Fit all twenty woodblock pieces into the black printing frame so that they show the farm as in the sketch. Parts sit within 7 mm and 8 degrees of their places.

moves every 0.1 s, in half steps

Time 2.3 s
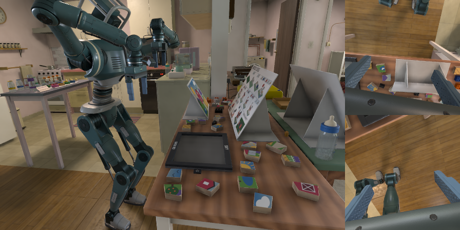C518 R463547463500600500467500405110e397462443 L484523545500600500532500595110e503487614

hold
hold
R498498496500504500500
R495496490499508499500
R492492482497514500500
R489488477496518499500
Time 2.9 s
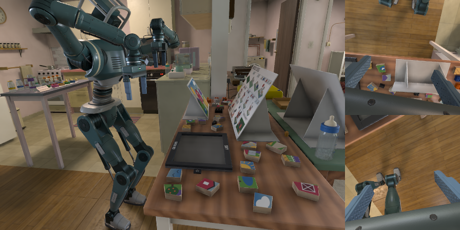C518 R461546460500600498460498408110e395462443 L484523545500600500532500595110e503487614

R487486472497524497500
R483486468497530497500
R479484463496534499500
R476482460496538496500
R472480459496544496500
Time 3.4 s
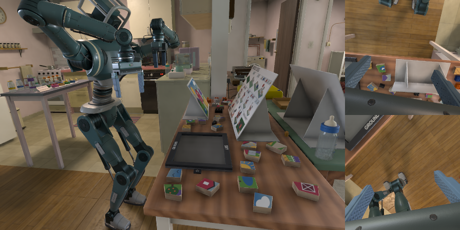C518 R457542452502600495437497422110e386462442 L484523545500600500532500595110e503487614

R468482458496548496500
R465484458498550496500e449512500
R461486460500552494500e446520498
R461488463501556496500e446524498
R461492468502556494500e450528499
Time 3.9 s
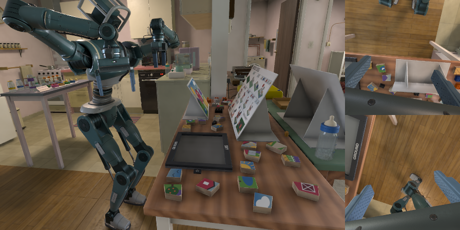C518 R446538440503600493406501466110e372466442 L484523545500600500532500595110e503487614

R461496471504558496500e450532499
R463500475505558494500e454536497
R466504481507558495500e459540495
R468508488508558497500e464544495
R473512492510556498500e468548493
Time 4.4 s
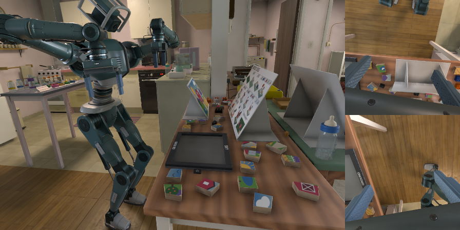C518 R437539435505600497402506520110e360477442 L484523545500600500532500595110e503487614

R480512496510554498500e475552492
R484514500510552498500e484552491
R489516503510550501500e488552489
R495514506510548501500e497548489
R500512508509546502500e502544489
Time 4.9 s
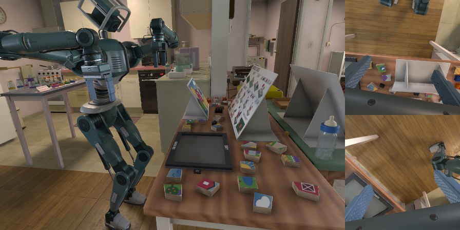C518 R433542436506600503422503563110e355490439 L484523545500600500532500595110e503487614

R503512511507542504500e508540488
R506510511507540504500e511538488
R509508511504538504500e515540486
R510504509502534504500e516532488
R512502511502532504500e518522489
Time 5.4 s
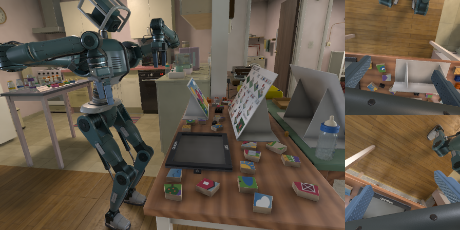C518 R436545438504600506449497586110e358500436 L484523545501600500532500595110e503487614

R512500511502530504500e518518489
R512498508499526504500e521516489
R512498505497524503500e521512489
R510496506497522503500e519510490
R509494505497520503500e518506492
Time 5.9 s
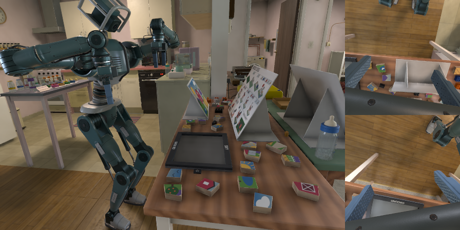C518 R438544440503600504469497595110e364504434 L484523545501600500532500595110e503487614

R507496504496518504500e518504492
R509496502497516503500e515502495
R506496502497512503500e512502495
R504496501497508500500
R503496500497506500500
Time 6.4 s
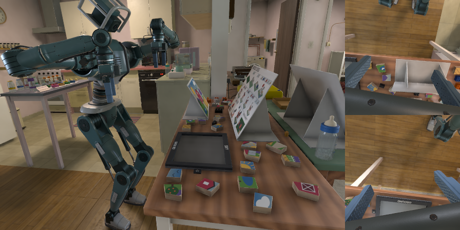C518 R440543441500600500482500598110e367505432 L484523545500600500532500595110e503487614

hold
hold
hold
B502498501
R501500501 B505495502
B510491504
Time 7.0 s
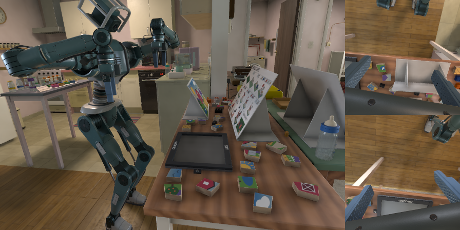C518 R441542441500600500483500599110e369505431 L484523545501600500532500595110e504487613

B514486506
B519481507
B522478509
B526475511
B529472512
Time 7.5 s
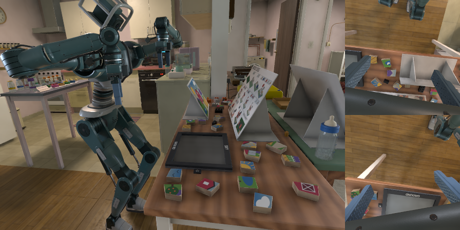C518 R452543429500600500480500598110e379505417 L492523534501600500529500596110e509487604

B532469513
B535467514
B536465514
B537464515
B539462516
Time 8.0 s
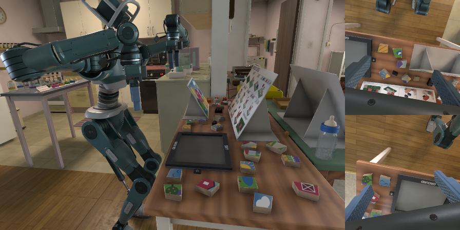C518 R469543411500600500475500597110e399505393 L504523517500600500525500597110e519487586

B540462516
B539463515
B538464515
B537464515
B535466515
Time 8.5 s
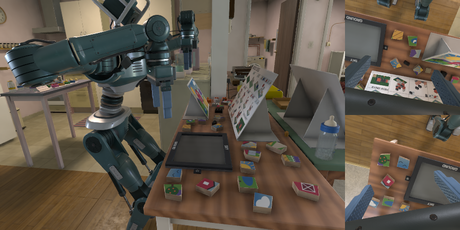C518 R494543387500600500469500595110e423505368 L522523496500600500518500598110e531487568

B532468513
B529471512
B527474511
B524478510
B520481508
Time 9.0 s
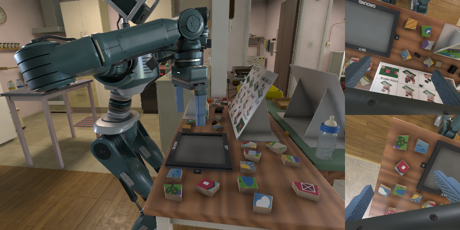C518 R510543373500600500465500594110e442505350 L534523483500600500514500599110e541487554

B515485506
B511489504
B506493503
hold
hold
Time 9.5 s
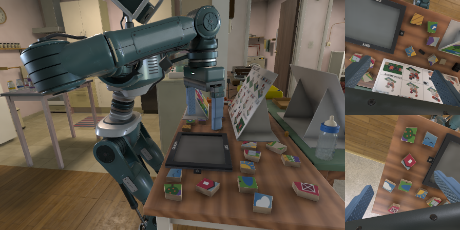C518 R518543367500600500463500593110e448505344 L539523478500600500512500599110e544487550

hold
R500500500
hold
hold
R501502501500500500460 L499500507500498500460
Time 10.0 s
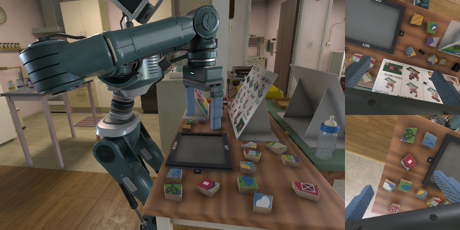C518 R517543367500600500463500593110e448505344 L539523478500600500512500599110e544487550

R512508508500494500460 L500502540500488503460e484482542
R522516517500488500460 L500506575500476508460e474488581
R531522525500482500460 L499506606499468510460e464508604
R539528529500478500464 L500508620499464513464e453524616
R543532530500478500500 L499508625499462513500e439528620
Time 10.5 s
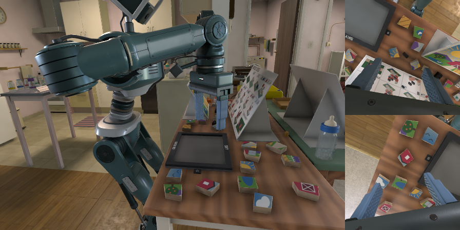C518 R524547372500600500452500588072e456506344 L539525499494600499490500600069e536488572

R546532533500476500500 L499508625499462513500
R546532533500476500500 L500508626498462511500
R546532533500476500500 L500508626497462513500
R546534533500476500500 L499508625495462512500
R546534533501476499500 L500506623496462510500
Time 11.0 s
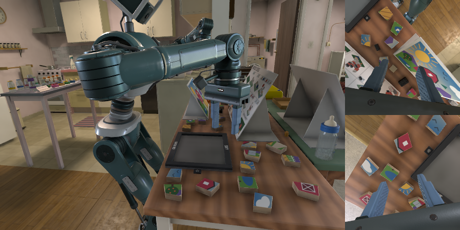C518 R536557381499600500434499575054e471509345 L538527533484598491455501590051e513497599

R546534533501474499500 L502506625496460510500
R544532531499474499500 L502506625494460510500
R544534531499476499500 L503508623494462510500
R543536530500478500500 L501508619492464509500
R533532524500480500500 L501506598495470506500
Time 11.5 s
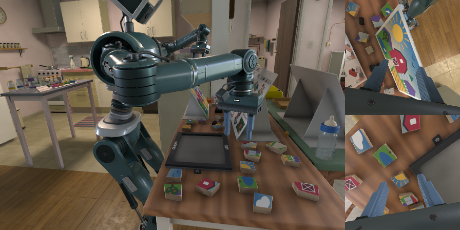C518 R548566390499600500418499558054e485514350 L538529566480595478426500568051e488504610

R525526517501484499500 L503504578496476504500
R522524514501488499500 L502504566496480504500
R522530514500486500500 L504506573495476503500
R525540520500480500500e515508508 L506508596493470505500e469494505
R527550521500476500500e529516518 L505510614490464505500e470488500
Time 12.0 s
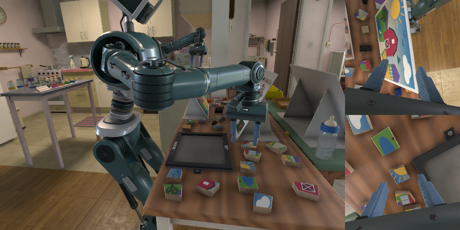C518 R554573394499600501411499546054e492517354 L539530585482593469414500551051e478504612

R525554517500476500500 L506518620489462503500
R518554513500478500500 L506538610489462503500
R512548508499482499500 L507568589492466503500
R507542504499484499500 L505598566493474502500
R506534502500486500500 L504616547
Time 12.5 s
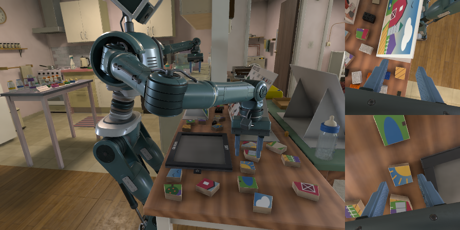C518 R559588397499600500403499526054e497523358 L540544615492589455402500518051e475503612

R503524503500490500500 L503626532500496500500
R500514500 L504626520
R500508500 L502622513
L500612508
R500500500 L500598506
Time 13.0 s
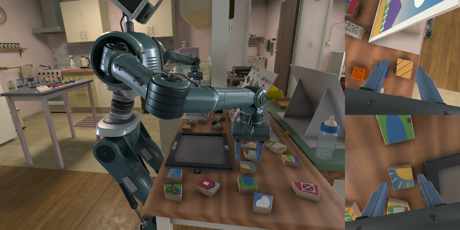C518 R560592397499600500402499521054e497524359 L540574620492589454401500517051e481506612

L500578503
L500554500
L500526500
hold
hold
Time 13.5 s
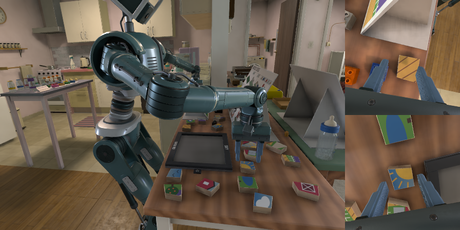C518 R560592397499600500402499522054e497524358 L539589621492589454401500517051e486509611

R500516500
R501532499500498500500
R500532500
R500520500
hold
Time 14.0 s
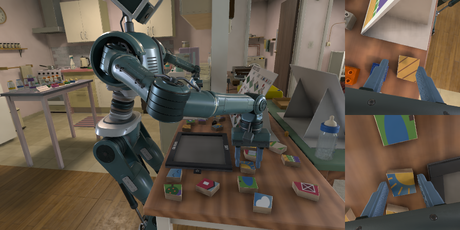C518 R560598397499600500402499521054e498526359 L540589621492589455401500517051e486509611

R500502500
hold
hold
R500500500500500500486
hold
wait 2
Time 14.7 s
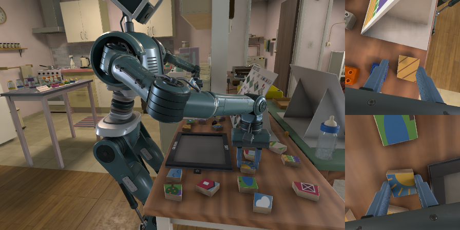C518 R560598397499600500402499521043e498526359 L540589621492589455401500517051e486509611

R500484500
R500456500
R494440524
R484444569
R476460605
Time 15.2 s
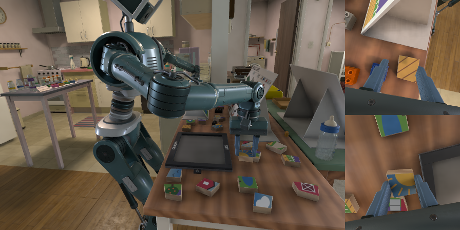C518 R558587404499600500402499521043e499523359 L539589621492589455401500517051e486509611

R474482619499498501500
R473496626
R473500626501498501500e556512558
R472502625
R473504623
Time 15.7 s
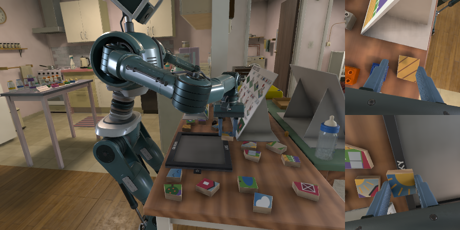C518 R551585437499600500402499519043e513526374 L540589621492589455401500517051e485509611

R474512611
R480520586500498500500
R489522554
R496514523
R499508504
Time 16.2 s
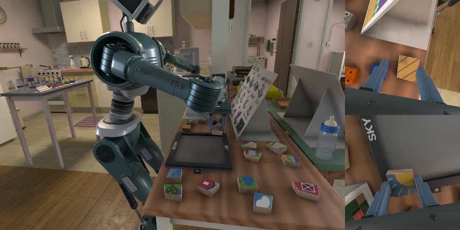C518 R547589457499600499402499518043e521531387 L540589621492589455401500517051e485509611

hold
hold
hold
R501514501501500499500 L492502503500496500500
R501528501 L481504507499494501500
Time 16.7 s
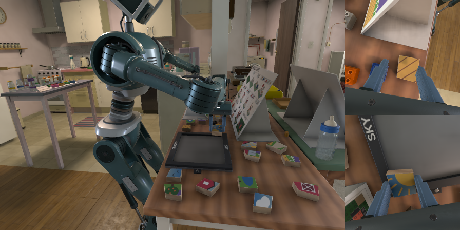C518 R547590457499600500402499518043e520532387 L539589621492589455401500517051e485509611

R504530501 L481512507499494501500
R507522504 L489522503500496500500
R504514504 L495530503
R501508501 L499528501
L500520500
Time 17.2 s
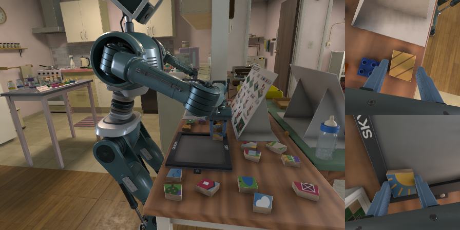C518 R548596458499600500402499518043e520534388 L536595622494589454401500513051e485510611

L501512499
L500506500
hold
hold
L500500500
R500500500500500500511 L500500500500500500489
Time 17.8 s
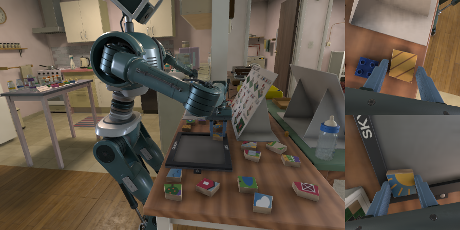C518 R548596458499600500402499518043e520534388 L536596622494589454401500513051e486511611

hold
hold
hold
R500496500 L500496500
R500476500 L500470500
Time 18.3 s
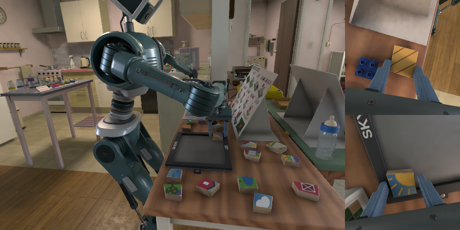C518 R548596458499600500402499518054e520534388 L536596622494589454401500513042e486511611

R500456494500506500500 L507444498
R502456467500536500500 L542438492506500500500
R505468435500568500500 L580452485513500498500
R508482413500582500500 L607474482527500497500
R506492409500586500500 L615492482537500495500
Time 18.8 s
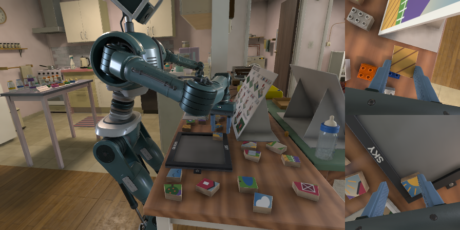C518 R549587446500600500418500557054e515530378 L551584620495593464401499513042e489510610

R507498410500586500500 L613500469528500496500e572520476
R507500410500586500500 L605502451513500498500e585516468
R506500409500586500500 L586500427
R506502409500586500500 L564498404
R506500409500586500500 L536500390499502499500
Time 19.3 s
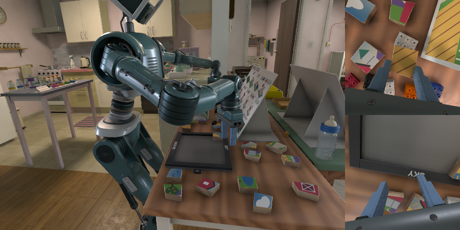C518 R551586421501600500484500599054e502530364 L576584604496597476401499513042e506514603

R507500407500586500500 L516500383494502500500
R506500409500584500500 L496500381493500502500
R506500409500584500500 L483498381493500502500
R506500409500586500500 L476498382492500500500
R506500409500586500500 L473498383492500500500
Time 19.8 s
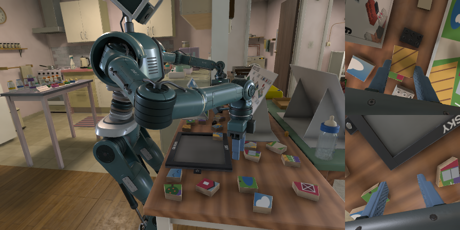C518 R552586396501600500560500580054e489528355 L575584572496596471401500514042e507515603

R506500409499586501500e469484481 L475500381490500502500
R507500410500584500500 L475500381490500502500
R509500409500584500500 L475500381493502502500
R506502409501584501500 L475498387493502502500e529502483
R506506412500584500500 L480498408493500502500e525502484
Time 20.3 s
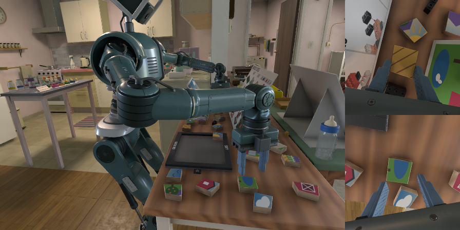C518 R554587372500600500599500512054e482525351 L569584540494593465401500515042e511516600

R506510415499582501500 L486498434494500500500
R506518430499572501500 L494500465
R504524450500558500500
R503518473500534500500
R500508492 L499500501
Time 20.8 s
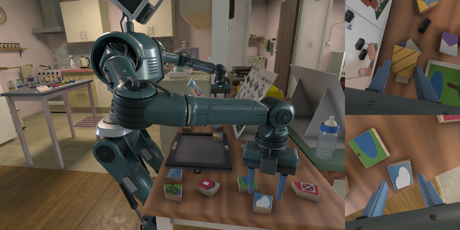C518 R555591355499600500589501455054e481526351 L567584531494593462401500515042e514517598

R500504500
hold
hold
hold
hold
Le501486501
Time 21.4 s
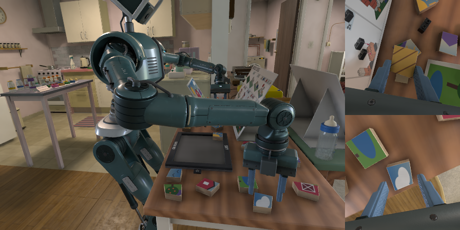C518 R555591355499600499589501455054e481526351 L567584531494593462401500515042e514517598

Le506476500
Le506472500
Le507472498
Le508472497
hold
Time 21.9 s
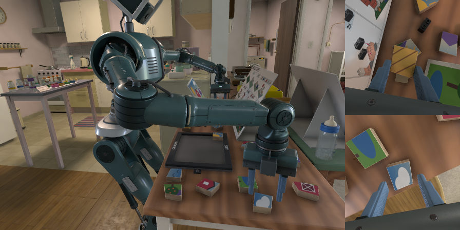C518 R555591355499600499589501455054e481526351 L567584531494592462401500515042e516510598

hold
hold
L481500467
L460500430
L446500404497500500500
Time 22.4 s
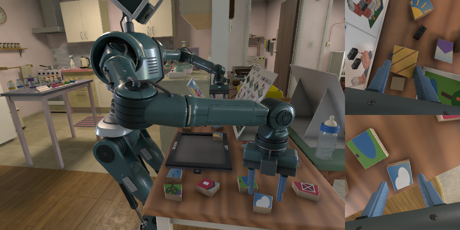C518 R555591355499600499589501455054e481526351 L564584526494592462401500515042e517510596

L439500395e535500470
L437500390e545496462
L438500389497500500500e551500452
L437500390e553506443
L437498390497500500500e555508432
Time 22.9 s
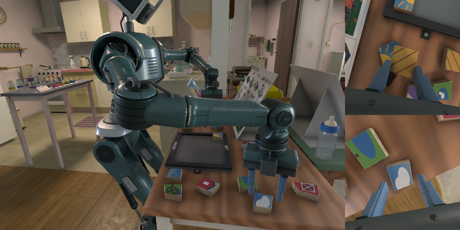C518 R555591355499600499589501455054e481526351 L547584494495592460401501515042e530510585

L437500390496500502500e556510419
L437500390
L435500389
L437498388497500500500
L438498389496500502500
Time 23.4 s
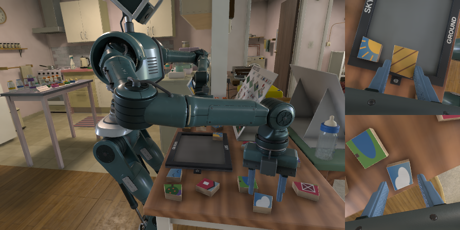C518 R555591355499600499589501455054e481526351 L530584464494591458401500515042e543515559

L437498390496500502500
L437500390e513524380
L437500390497500500500e503520377
L438502392496500499500e490522379
L440504396e481524386
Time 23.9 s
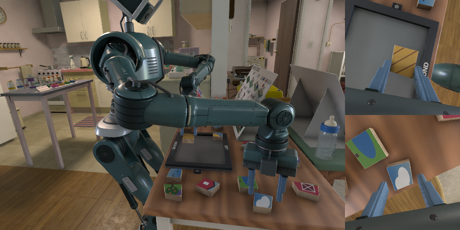C518 R555592355499600499589501455054e481526351 L515584437493590456401500515042e546521526

L450514412497500500500e476524406
L465522437
L483520468
L495510490497500500500
hold
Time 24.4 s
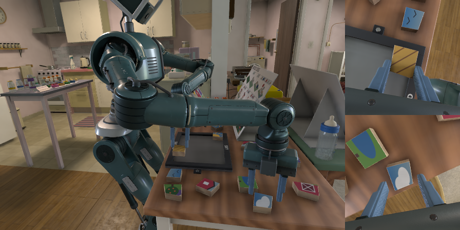C518 R555591355499600499589501455054e481526351 L505588420494589455401501515042e541526511

hold
hold
R499518501 L500516500
R496534502 L500532500501500499500
R496532502 L497532497
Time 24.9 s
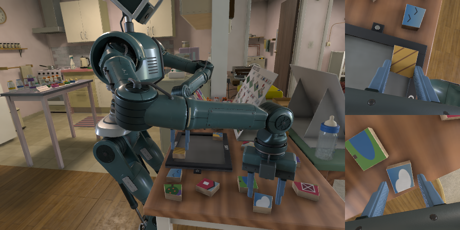C518 R554595355498600499589501455054e481527351 L505592420494589455401501515042e541528511

R500520500 L494522495
L496514496
L500508500
R500500500 L500504500
hold
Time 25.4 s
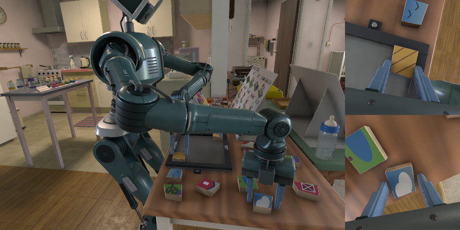C518 R554598355499600499589501455054e482528351 L504595420494589455401501515042e540530510

hold
R500500500500500500486 L499500499500500500509
hold
hold
hold
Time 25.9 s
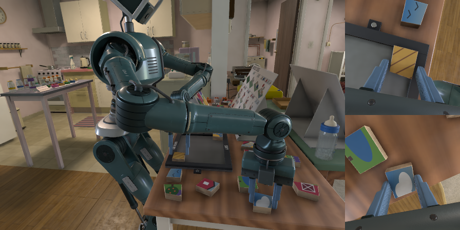C518 R554598355499600499589501455042e482528351 L504595419494589455401502515051e539530510

R500494500 L500496500
R500470500 L500476500
R499444501500494500500 L503456505501502501500
R495444514500464500500 L516458525506510500500
R492460527500432500500 L531472546510518498500
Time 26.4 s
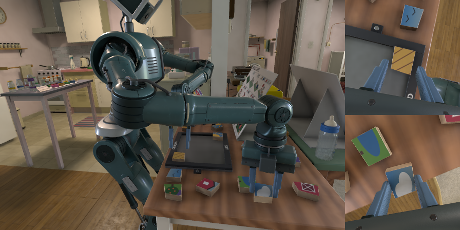C518 R554590356499600499591501459042e480525350 L504589420493589455401501517051e541526511

R488476540500418500500 L542486558511522497500
R486484546499416499500 L543494563511522497500
R485492550500416500500 L543498563511522497500e516470549
R485496550500416500500 L545500564511522497500e513468546
R486498552500416500500 L546502565512522495500e510476549
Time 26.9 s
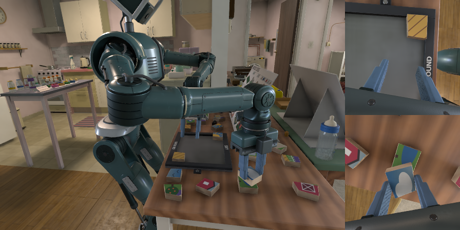C518 R550585369500600499591501541042e479523349 L517586438488594468407501538051e546517525

R485498550500416500500 L545502567512522495500e507482549
R483500552500414500500 L545502564512522495500e505480545
R485500550500416500500e503494500 L546502562512522495500
R486500552500416500500 L548502564511524494500
R486500552501416501500 L548502567509524492500
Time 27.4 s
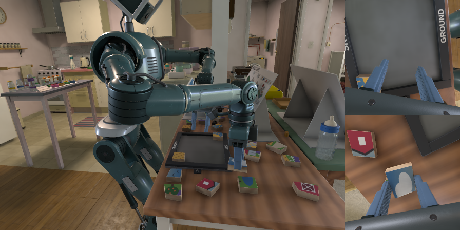C518 R546584383501600499534501594042e479523349 L529587456487597481418500557051e547512537

R483502552501414501500 L546502565509522492500
R485500550501416501500 L548500564511522491500
R485500550500416500500 L548500564511522491500
R485502550500416500500 L548502564509522492500
R483504552500416500500 L548504564509522492500
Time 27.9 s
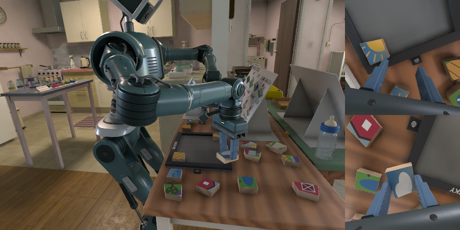C518 R542585397500600500457500590042e483524351 L542587473491599492431500573051e546508549

R485504550500416500500 L546504562509522490500
R486506549500418500500 L543508557508520491500
R487510545500420500500 L538512550507518493500
R489514536500430500500e519502509 L529518537505514491500
R492516525500442500500 L521520524504512493500
